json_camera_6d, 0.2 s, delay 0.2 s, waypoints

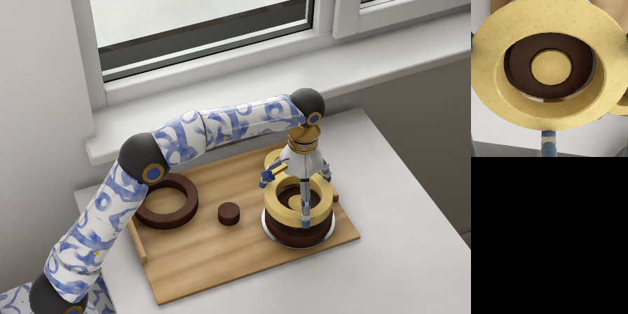R 136 78 1685, 0 69 72, -13 -72 69, 142, tips 0 -79 147, 70 40 147, -69 38 147. Base. Camera 1379, -1 -69 -72
{"arm": {"position": [0.136, 0.078, 1.685], "rotation": [-0.992, 0.094, -0.083, -0.125, -0.716, 0.687], "gripper": 0.142, "thumb": [0.000, -0.079, 0.147], "index": [0.070, 0.040, 0.147], "middle": [-0.069, 0.038, 0.147]}, "base": [0.000, 0.000, 0.000]}

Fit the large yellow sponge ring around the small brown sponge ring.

{"arm": {"position": [0.142, 0.077, 1.687], "rotation": [-0.992, 0.099, -0.076, -0.124, -0.719, 0.684], "gripper": 0.129, "thumb": [0.000, -0.073, 0.149], "index": [0.066, 0.036, 0.149], "middle": [-0.063, 0.035, 0.150]}, "base": [0.000, 0.000, 0.000]}
